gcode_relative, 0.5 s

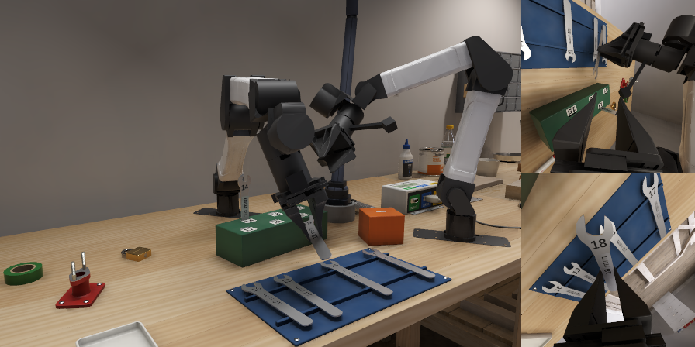R 403 44 84, 0 40 -92, -43 83 36, 19. L 253 36 190, 79 -27 -55, 38 -48 79, 36. Camera 1063 220 310, -91 -38 -17, -38 92 -1

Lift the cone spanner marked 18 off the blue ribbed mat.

T1 G91 G1 X-16.4 Y-23.7 Z25.4 A4.0 B12.0 C-15.3 S8.8
T2 G91 G1 X0.0 Y0.0 Z0.0 A0.0 B0.0 C0.0 S36.4
